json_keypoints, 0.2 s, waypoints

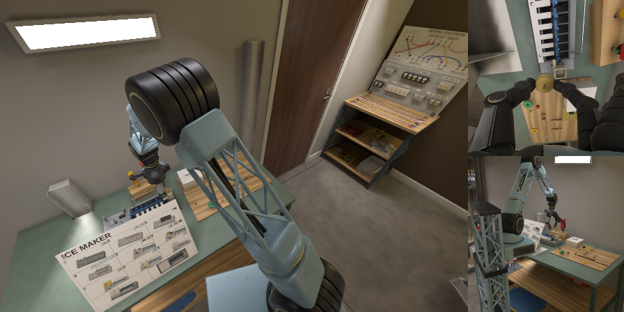R 622 397 202, 3 0 -100, 99 17 3, 30, tips 0 -31 178, 30 125 156, 0 23 178, -30 127 155. Base. Camera 20 183 928, 71 -17 -69, -24 -97 0
{"arm": {"points": [617.7, 396.8, 322.3, 596.9, 392.9, 201.5, 646.5, 401.4, 203.2], "thumb": [0.0, -31.1, 177.7], "index": [30.3, 125.1, 156.3], "middle": [0.0, 22.6, 178.1], "ring": [-30.3, 127.2, 154.6]}, "base": [0.0, 0.0, 0.000]}

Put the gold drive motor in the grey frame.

{"arm": {"points": [625.5, 462.8, 322.0, 612.2, 460.4, 201.5, 647.5, 466.5, 202.8], "thumb": [0.0, -26.4, 176.7], "middle": [0.0, 12.6, 174.8], "ring": [-30.3, 127.8, 153.9]}}
